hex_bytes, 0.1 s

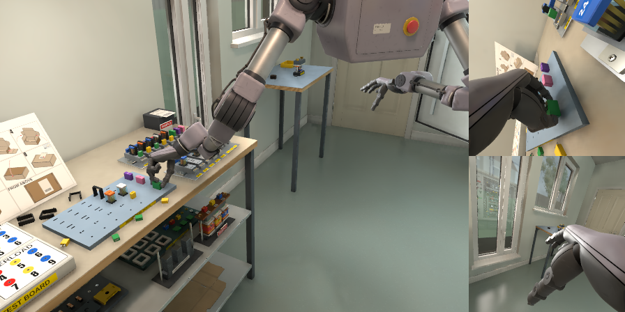R 554 444 1431, -48 81 34, -5 -42 91, 96, tips 15 -12 123, 26 105 124, 5 106 125, -16 106 122, -40 102 103. L -294 617 1073, -29 82 -49, 93 11 -36, 16, tips 16 -22 125, 22 -65 127, 5 -41 111, -11 -40 66, -27 -38 59. Base. Camera 655, -1 44 90, 100 3 0

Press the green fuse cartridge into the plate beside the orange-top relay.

800800800800800800000800800800800800800800800800800800800800800800800800800800800800FC8800800800800800800800800800800800800800800800800800800
